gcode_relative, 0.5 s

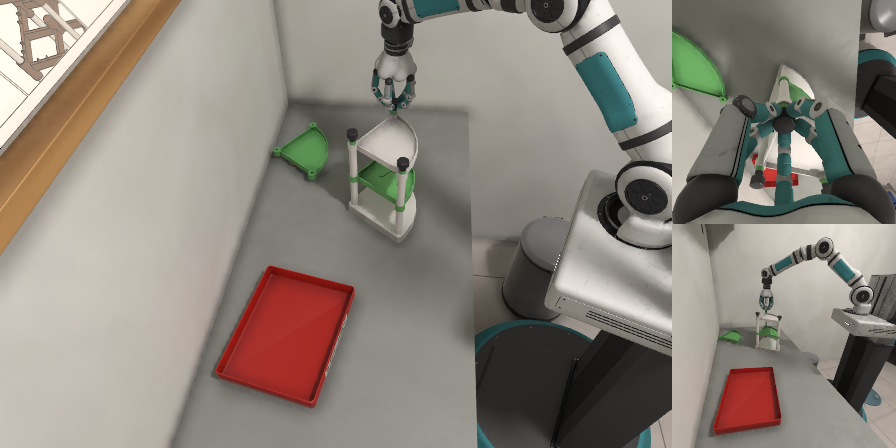R 663 -229 294, 0 0 -100, -64 77 0, 24, tips 0 -19 146, 19 -6 146, 12 16 146, -11 17 146, -19 -6 146. Base. Camera 233 787 1110, 34 -54 -77, -88 -48 -5

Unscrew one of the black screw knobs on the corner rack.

G91 G1 X0.2 Y0.1 Z0.2 A0.0 B0.0 C-1.3 S26.0
M100 (thumb) 0.0 -11.3 5.1
M100 (index) 16.2 -3.8 8.2
M100 (middle) 9.2 12.8 7.4
M100 (ring) -9.4 13.2 7.8
M100 (little) -15.0 -6.5 8.0
